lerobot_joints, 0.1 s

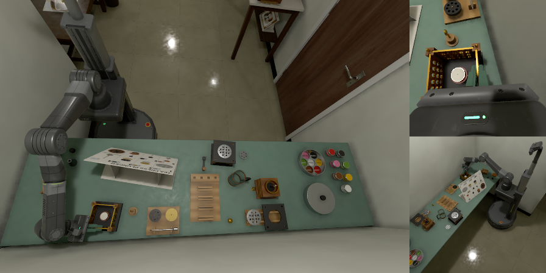R joints 0 74 36 44 70 -98, 788 94 872, 9 65 -76, 99 -14 0, 4. Torso joints 512. Base. Camera 735 474 2003, -37 15 -92, 5 99 14
{"j1.pos": 0.3, "j2.pos": 74.4, "j3.pos": 35.9, "j4.pos": 43.8, "j5.pos": 69.9, "j6.pos": -98.4, "grip.pos": 3, "t1.pos": 512.0, "forward.pos": 0.0, "left.pos": 0.0, "turn_left.pos": 0.0}

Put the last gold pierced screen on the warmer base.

{"j1.pos": 0.4, "j2.pos": 74.8, "j3.pos": 35.5, "j4.pos": 43.7, "j5.pos": 70.0, "j6.pos": -98.4, "grip.pos": 0, "t1.pos": 511.9, "forward.pos": 0.0, "left.pos": 0.1, "turn_left.pos": 0.0}
